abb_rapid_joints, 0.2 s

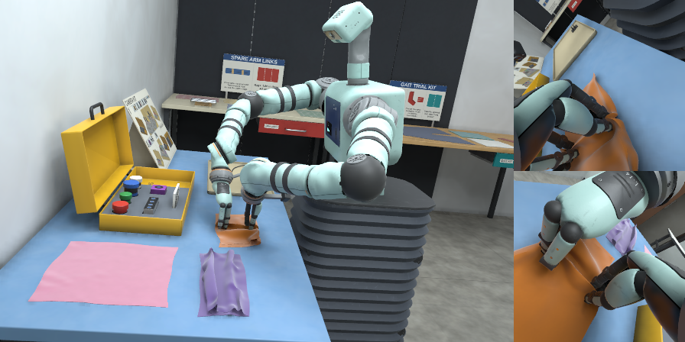R joints 94 4 -96 63 119 -38 -17, 421 216 14, 0 0 -100, -7 100 0, 1, tips 13 29 105, 19 43 106, 3 42 106. L joints 32 76 -47 124 -103 56 121, 344 212 14, 0 0 -100, -6 100 0, 0, tips 12 -32 105, 18 -42 106, 3 -43 105. Torso joints 224. Base. Camera 453 1308 488, -9 -96 -28, -99 7 11
T_ROB_R: MoveAbsJ [94.2,3.6,-95.6,63.1,118.6,-37.5,-17.1], vmax, fine, tool0;
T_ROB_R: g_MoveTo 0.8;
T_ROB_R: Set_thumb [13.1,29.4,105.5];
T_ROB_R: Set_index [18.7,43.2,105.8];
T_ROB_R: Set_middle [3.4,42.3,106.1];
T_ROB_L: MoveAbsJ [32.3,76.0,-47.1,124.1,-103.5,56.0,120.7], vmax, fine, tool0;
T_ROB_L: g_MoveTo 0.0;
T_ROB_L: Set_thumb [11.5,-31.8,105.5];
T_ROB_L: Set_index [18.1,-42.2,105.5];
T_ROB_L: Set_middle [3.0,-43.0,105.5];
Set_torso [223.9];
Set_base [0.0,0.0,0.0];

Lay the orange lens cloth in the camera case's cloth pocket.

T_ROB_R: MoveAbsJ [94.1,3.6,-95.6,63.0,118.6,-37.6,-17.2], vmax, fine, tool0;
T_ROB_R: g_MoveTo 0.0;
T_ROB_R: Set_thumb [14.5,47.7,99.3];
T_ROB_R: Set_index [17.2,32.5,101.6];
T_ROB_R: Set_middle [4.2,36.2,102.7];
T_ROB_L: MoveAbsJ [32.3,76.0,-47.1,124.1,-103.4,56.1,120.6], vmax, fine, tool0;
T_ROB_L: Set_thumb [14.6,-50.7,98.6];
T_ROB_L: Set_index [16.7,-32.1,101.1];
T_ROB_L: Set_middle [3.7,-38.4,103.4];
